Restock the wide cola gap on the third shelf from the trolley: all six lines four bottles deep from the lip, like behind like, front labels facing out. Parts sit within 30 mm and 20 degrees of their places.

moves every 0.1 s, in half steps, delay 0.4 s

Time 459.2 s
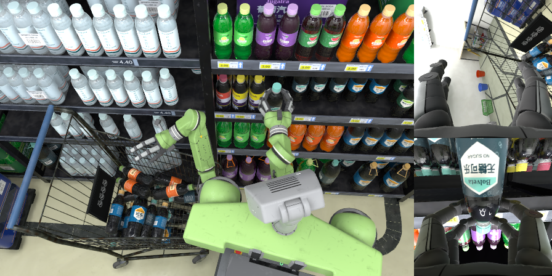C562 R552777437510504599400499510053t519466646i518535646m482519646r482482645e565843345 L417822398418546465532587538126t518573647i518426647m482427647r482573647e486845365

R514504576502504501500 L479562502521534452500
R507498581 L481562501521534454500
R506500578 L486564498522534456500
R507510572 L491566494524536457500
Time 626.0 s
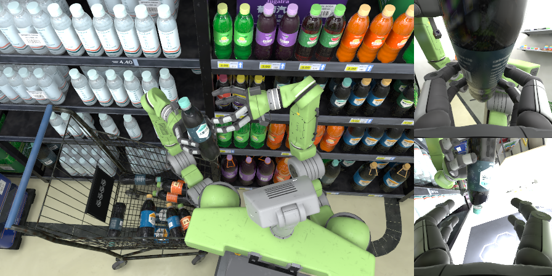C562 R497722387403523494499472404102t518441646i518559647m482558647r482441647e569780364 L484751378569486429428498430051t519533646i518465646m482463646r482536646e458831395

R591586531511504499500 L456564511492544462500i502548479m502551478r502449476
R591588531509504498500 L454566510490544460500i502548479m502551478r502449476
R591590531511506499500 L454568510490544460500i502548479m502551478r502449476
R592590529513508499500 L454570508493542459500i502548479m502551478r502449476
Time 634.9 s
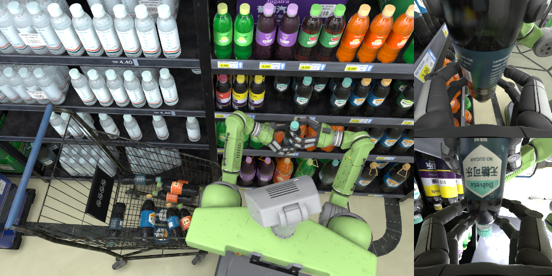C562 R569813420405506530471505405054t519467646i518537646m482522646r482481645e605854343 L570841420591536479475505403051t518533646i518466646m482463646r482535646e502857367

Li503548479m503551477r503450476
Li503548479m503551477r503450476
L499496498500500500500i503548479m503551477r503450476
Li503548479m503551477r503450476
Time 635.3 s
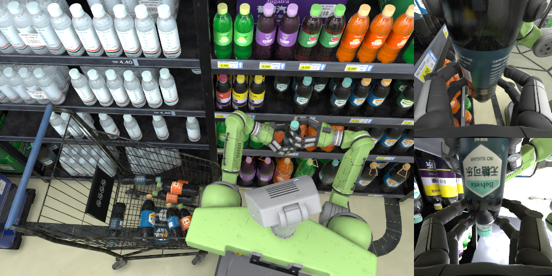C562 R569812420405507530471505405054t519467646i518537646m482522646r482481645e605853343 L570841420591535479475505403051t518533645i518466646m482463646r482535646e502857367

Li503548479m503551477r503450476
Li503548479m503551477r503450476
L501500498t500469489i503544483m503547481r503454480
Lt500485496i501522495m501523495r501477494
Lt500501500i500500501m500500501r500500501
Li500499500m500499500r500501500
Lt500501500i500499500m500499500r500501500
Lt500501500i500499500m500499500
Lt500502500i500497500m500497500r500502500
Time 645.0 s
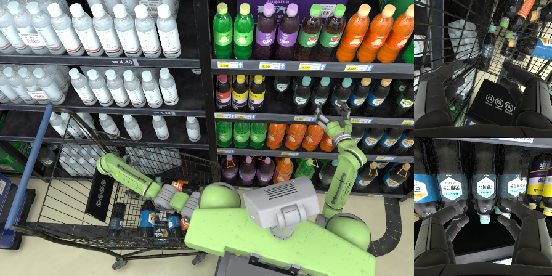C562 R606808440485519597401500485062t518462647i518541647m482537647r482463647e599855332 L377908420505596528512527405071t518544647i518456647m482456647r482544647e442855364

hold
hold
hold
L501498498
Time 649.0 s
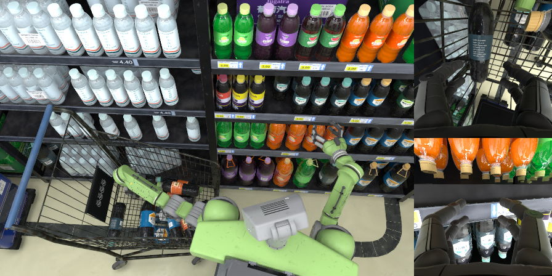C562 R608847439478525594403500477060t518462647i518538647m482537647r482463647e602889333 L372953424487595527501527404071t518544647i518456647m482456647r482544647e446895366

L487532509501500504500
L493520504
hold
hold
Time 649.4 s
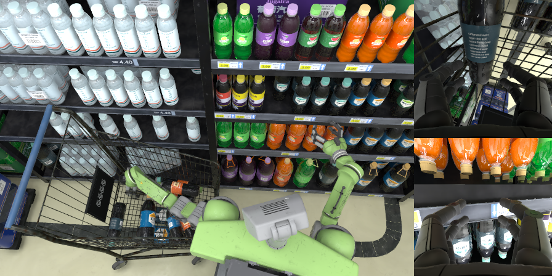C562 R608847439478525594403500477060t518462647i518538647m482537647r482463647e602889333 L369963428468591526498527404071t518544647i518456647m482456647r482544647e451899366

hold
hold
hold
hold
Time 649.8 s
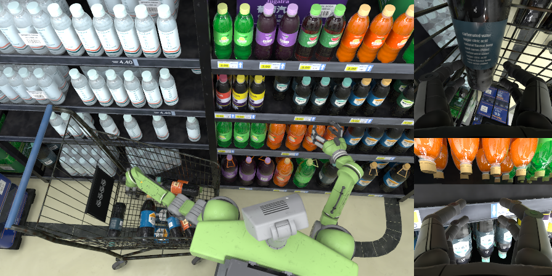C562 R608847439478525594403500477060t518462647i518538647m482537647r482463647e602889333 L367968429466590527498528404071t518544647i518456646m482456647r482544647e449898368

hold
L500496500
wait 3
L501500498
L499506498
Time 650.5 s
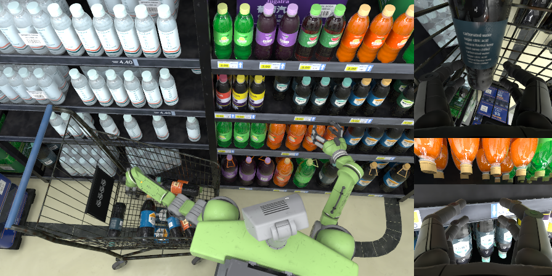C562 R608847439478525594403500477060t518462647i518538647m482537647r482463647e602889333 L366968429466590527498528404071t518544647i518456646m482456647r482544647e449897368

L499508498501498498500
L498508499
L499508498
L501508496
L502508494
L502510494
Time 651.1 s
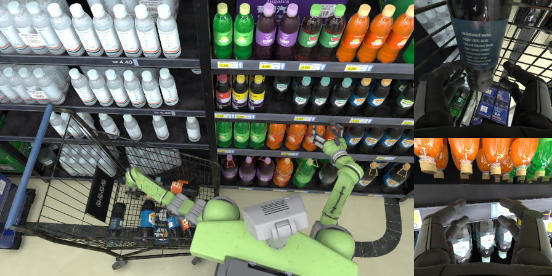C562 R608847439478525594403500477060t518462647i518538647m482537647r482463647e602889333 L366969429466590527499528404072t518544647i518456646m482456647r482544647e448897368

L502510494
L501510496i500502501
Lm500501500
L501502498
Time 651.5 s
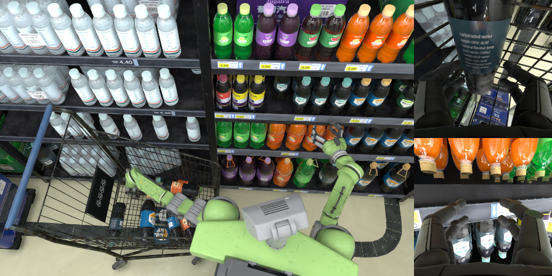C562 R608847439478525594403500477060t518462647i518538647m482537647r482463647e602889333 L366971429467590527499528404073t518544647i518455646m482456647r482544647e448896369

Lt500501500
Li500500499
hold
Lt500495500i500505499m500506500r500494500
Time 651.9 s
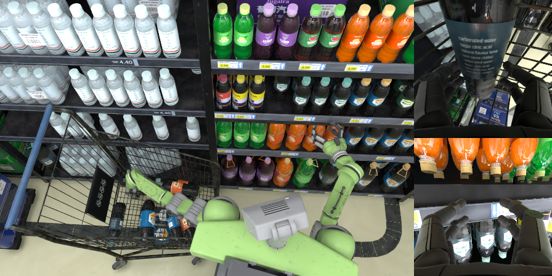C562 R608847439478525594403500477060t518462647i518538647m482537647r482463647e602889333 L366973429467591526499528404071t518543647i518456647m482455646r482544647e447895369

L502500501t500489500i500510500m500511500r500489500
Lt500488500i500503500m500500501r500488500
L502498501t500488500i500498500m500497500r500488500
Lt500495499i500512499m500513499r500490499
L499496502t500483495i500537491m500539490r500474492
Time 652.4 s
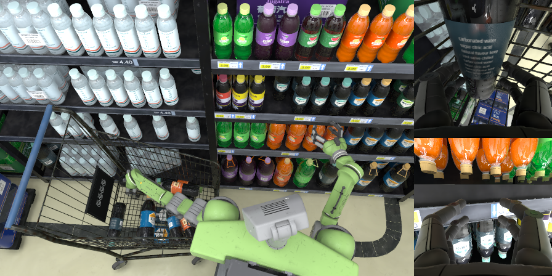C562 R608847439478525594403500477060t518462647i518538647m482537647r482463647e602889333 L366973429467591526499527404066t518541647i518458646m482458646r482541647e447895369

Lt500471488i500554478m500556478r500458481
L500496500t500466485i500554475m500555475r500451476
L502488499t500465485i500551477m500552477r500450476
L505472495
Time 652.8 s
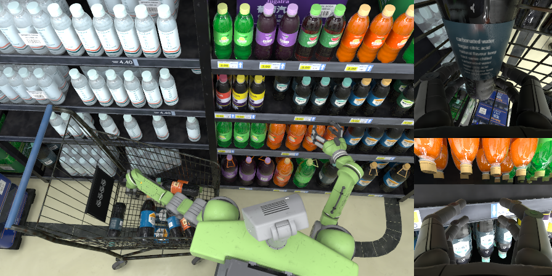C562 R608847439478525594403500477060t518462647i518538647m482537647r482463647e602889333 L366973429467590526499528404055t518533647i518462647m482460647r482534647e447895369

L506454493t500466486
L508446494
L511432491
L516416488
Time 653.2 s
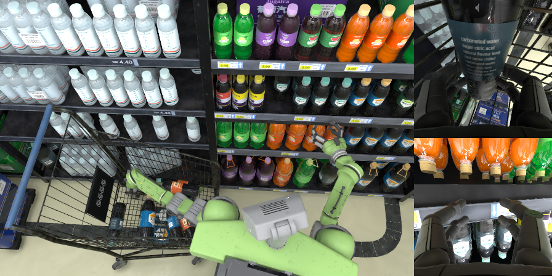C562 R608847439478525594403500477060t518462647i518538647m482537647r482463647e602889333 L366972429466591526499527404052t518532646i518464646m482462646r482534646e449897368

L516408486
L514406487
L513416489
L511434491
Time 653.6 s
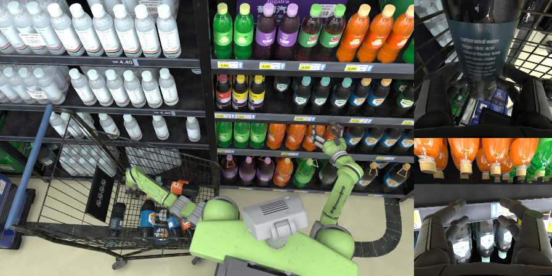C562 R608847439478525594403500477060t518462647i518538647m482537647r482463647e602889333 L368961428466590526499528404052t518532646i518464646m482462646r482534646e451900366

L506458493
hold
hold
hold
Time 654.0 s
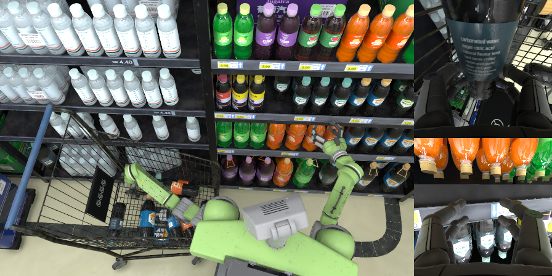C562 R608847439478525594403500477060t518462647i518538647m482537647r482463647e602889333 L371944425466590526499528404052t518532646i518464646m482462646r482534646e454901364

hold
R503496497 L503490497
R501486496e499486502 L503480497e498490501
R501472496e499472502 L502468499e498474501
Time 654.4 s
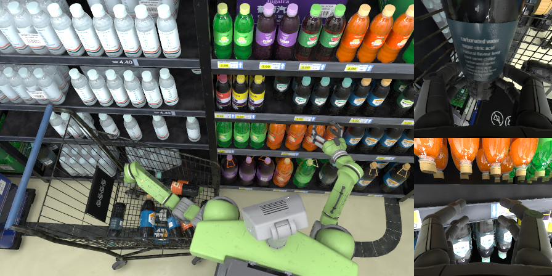C562 R608847439478525594403500477060t518462647i518538647m482537647r482463647e602889333 L371941425466590526499528404052t518532646i518464646m482462646r482534646e454901364

R501460496e501460502 L501454498e497462503
R503452497e502456507 L501448498e495458503
R503456497e502460507 L501452496e495460503
R503462497500500500500e501462502 L502458499e498462501
R503468497e500464500 L502462499e498462501
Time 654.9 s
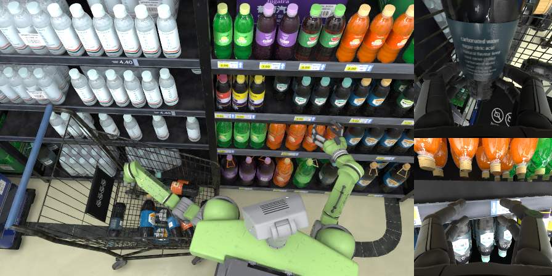C562 R608844439478525594403500477060t518462647i518538647m482537647r482463647e602887334 L372938425466590526499528404052t518532646i518464646m482462646r482534646e454899364

R503464497e499464502 L502458499e498462501
R501460496e499462502 L501456496e498462501
R501464496e500464500 L501460496e498462501
R503466497e499464502 L501460496e498462501
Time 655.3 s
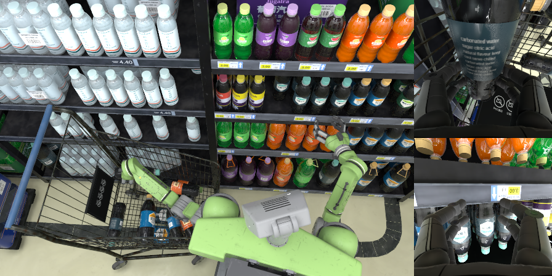C562 R608835439478525594403500477060t518462647i518538647m482537647r482463647e603878334 L372929425466590526499528404052t518532646i518464646m482462646r482534646e454891364

R503464497e499464502 L502458499e498462501
R503464497e499464502 L502458499e498462501
R501464496e499464502 L502458499e498462501
R501466496e500466500 L503462497e498462501
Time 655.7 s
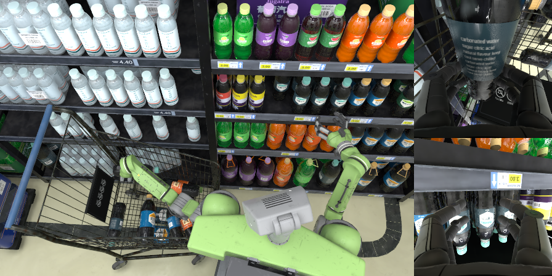C562 R608827439478525594403500477060t518462647i518538647m482537647r482463647e603871334 L371922425466590526499528404052t518532646i518464646m482462646r482534646e454884364

R503464497e500464500 L503460497e498462501
R503464497e499464502 L501460496e498462501
R503464497e499464502 L501458498e498462501
R503470497e499468498 L502466499e498464501
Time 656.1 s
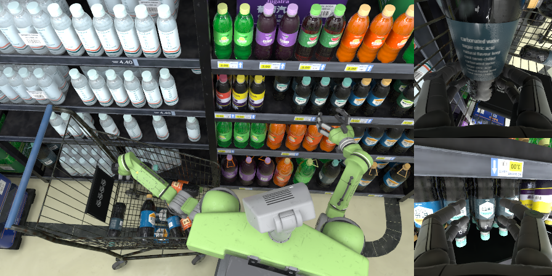C562 R608819439478525594403500477060t518462647i518538647m482537647r482463647e603861334 L372913425466590526499528404052t518532646i518464646m482462646r482534646e454874364

R503482497e497478495 L502478499e500470500
hold
hold
hold
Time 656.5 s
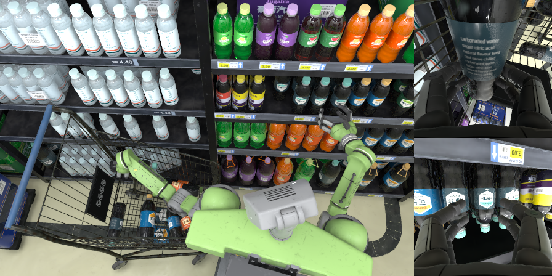C562 R608813439478525594403500477060t518462647i518538647m482537647r482463647e603856334 L371907425466590526499528404052t518532646i518464646m482462646r482534646e454869364

hold
R501496496500498500500r500499500 L505490497501500498500
R501488490503492503500t500494500i500506500m500506500r500493500 L519482493504500493500
R498476483505484504500t500489500i500511500m500512500r500488500 L538472490509498488500
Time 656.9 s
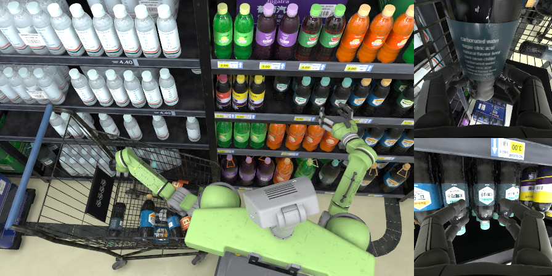C562 R608811439478525594403500477060t518462647i518538647m482537647r482463647e602853333 L372906425466590526499528404052t518532646i518464646m482462646r482534646e454865364

R497460472509472506500t500484500i500516500m500516500r500484500 L562460484515496481500
R493446463512464509500t500485500i500516500m500516500r500484500 L582448481519494476500
R494436455515456512500 L597440479522494473500
R493432450515450512500 L606434477522496471500
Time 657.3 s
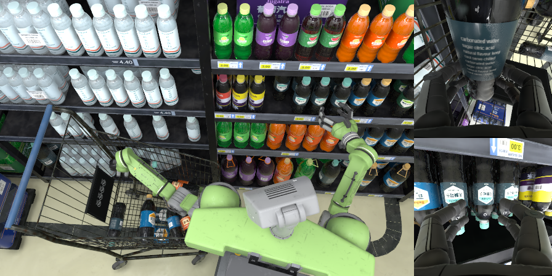C562 R607810439476524594403499475062t518461647i518539647m482539647r482461647e603853334 L373904425468591527499529404052t518532646i518464646m482462646r482534646e454865364

R493436450516452511500 L610434478521498468500
R493446457516460511500 L610434482522496466500
R496462470512470508500 L611436489523494463500e533500476
R498474479509478505500 L613436496522492458500e532502480
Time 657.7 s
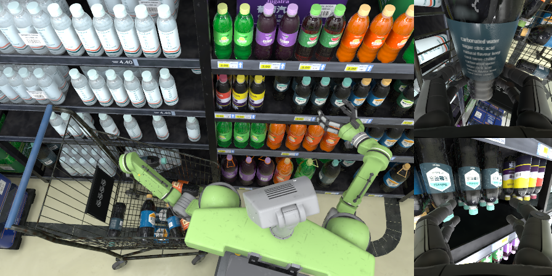C562 R605798431448513585414496448100t518442647i518558647m482558647r482442647e611847337 L392894421481590540509542410052t518532646i518464646m482462646r482534646e463870356

R499484487505488504500 L613440504520492456500
L614444508517492453500
R501498496 L617448511514494448500
L621450512512498447500
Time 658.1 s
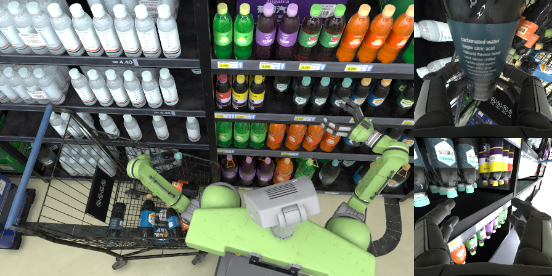C562 R603787423428502569431498428101t518442647i518559647m482558647r482441647e617843339 L415881419499584554523552418052t518532646i518464646m482462646r482534646e470871350

L622454510507502450500
L622456510502506453500
L622458510499510456500
L624460509499514458500
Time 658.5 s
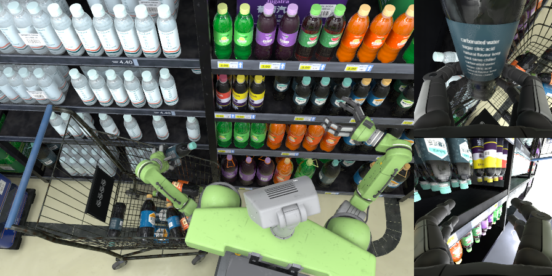C562 R602786422425501567433498425101t518442647i518559647m482558647r482441647e617843340 L439870422521574564545550426052t518532646i518464646m482462646r482534646e478868346

L622458508498520462500
L622456508495522465500e516492502
L622456508494524469500e509496511
L622456508493526473500e508496515
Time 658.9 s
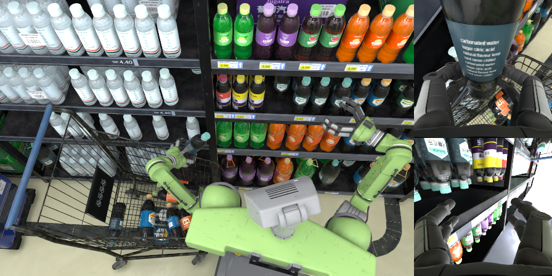C562 R603786422425501567433498425101t518442647i518559647m482558647r482441647e617843340 L462862424542564564555538426052t518532646i518464646m482462646r482534646e484866344

L620454508494526476500e508490517
L622452508494526478500
L620450508493526481500
L620450510492526483500
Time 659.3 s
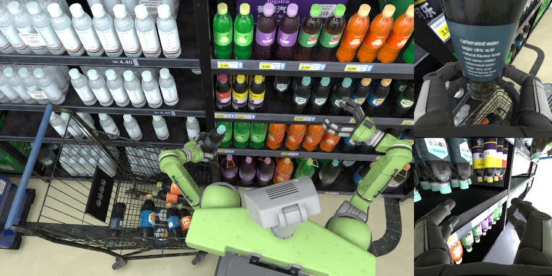C562 R603786422425501567433498425101t518442647i518559647m482558647r482441647e617843340 L488854426565554554551522417052t518532646i518464646m482462646r482534646e488864344

L620448510492524485500
L620448510493520488500
L620448510494518492500
L622450510493516494500
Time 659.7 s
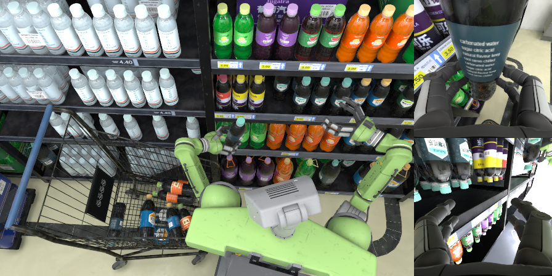C562 R603786422425501567433498425101t518442647i518559647m482558647r482441647e617842339 L513845428580546538537511408052t518532646i518464646m482462646r482534646e489862348

L620448508495514496500
L621448506496512499500e544476560
L622446502496508499500
L620446500498506501500
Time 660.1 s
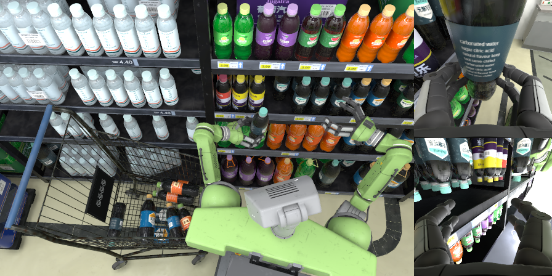C562 R603786422425501567433498425101t518442647i518559647m482558647r482441647e617842339 L539835431588541523523503403052t518532646i518464646m482462646r482534646e492858358

L607448494499504502500
L592454490501504502500
L569464490
L545474494500500500500
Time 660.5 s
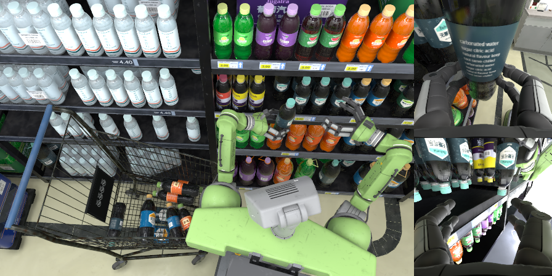C562 R603786422425501567433498425101t518442647i518559647m482558647r482441647e617843340 L567824433590542512514499401052t518532646i518464646m482462646r482534646e503851372

L524484496
hold
L499496498
L497496497502500501500
